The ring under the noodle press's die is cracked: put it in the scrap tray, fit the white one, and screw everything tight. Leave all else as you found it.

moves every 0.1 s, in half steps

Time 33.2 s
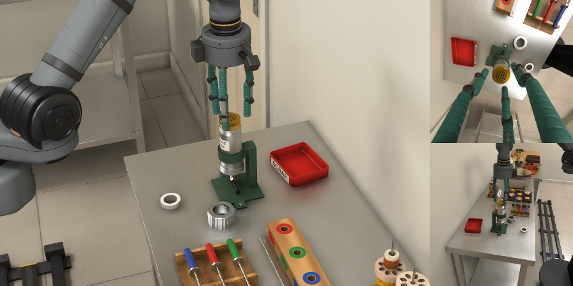C534 R495701576500600499477499403060e457601539

R499506502e499510494
Re499508494
hold
hold
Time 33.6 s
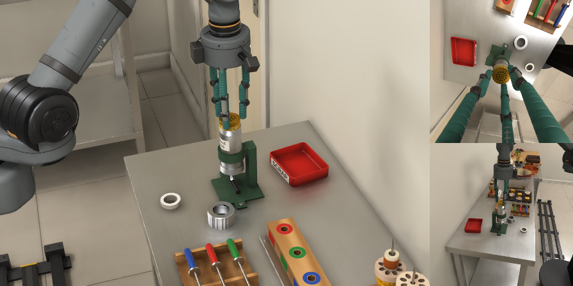C534 R495702577501600500477500403044e457602539

hold
R500494500
R500484500
R500476500
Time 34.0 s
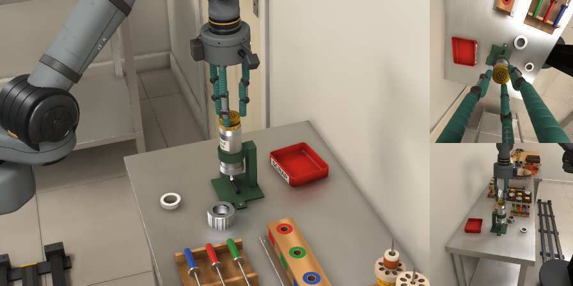C534 R495699577501600500477500403044e457601538

R500470500
R500464500
R501464506
R504476529500496500500
